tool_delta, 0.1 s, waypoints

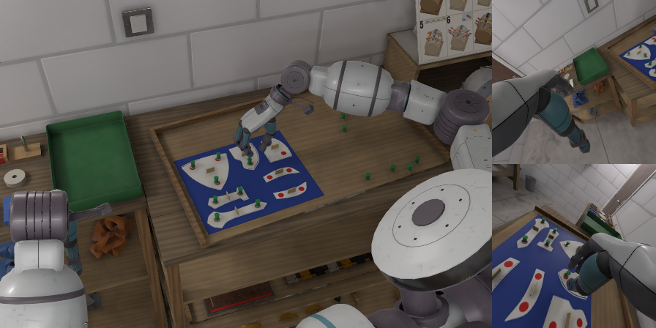R 43 1146 1159, -3 100 0, -95 -3 -32, 22, tips 21 37 153, 34 79 155, 9 79 154. L -351 913 652, 0 100 0, 45 0 -89, 119, tips 21 14 152, 30 -130 154, 6 -130 154. Base. Camera 1221, 1 72 69, 100 -1 0

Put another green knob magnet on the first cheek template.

R490428493500500512501t500500500i500500500m500500500 L501501499500500500500 B500500500
